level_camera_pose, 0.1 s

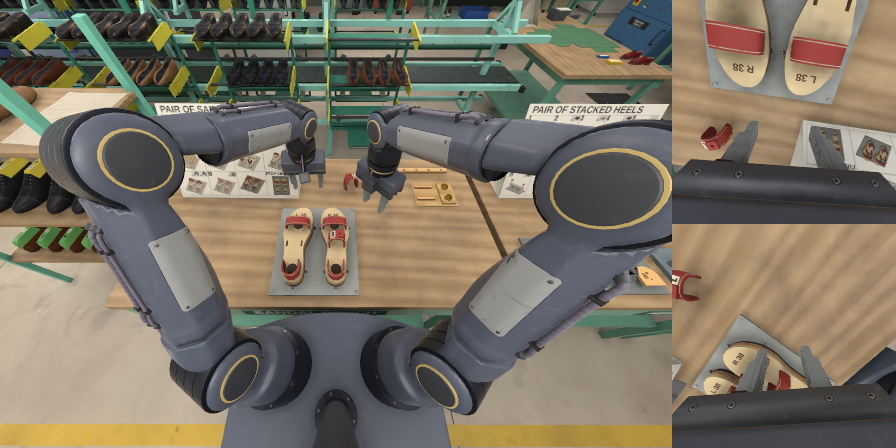R 103 471 387, 0 100 0, 68 0 -73, 42. L -84 492 475, -1 99 15, -100 0 -6, 64. Base. Head 0 56. Camera 626, 0 83 56, 100 0 0
R526618347500600500568500427042 L479623369499599515400500494064 B500500500 E500500

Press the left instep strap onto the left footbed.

R537620353500600500538500407042 L489625376498598520400500492064
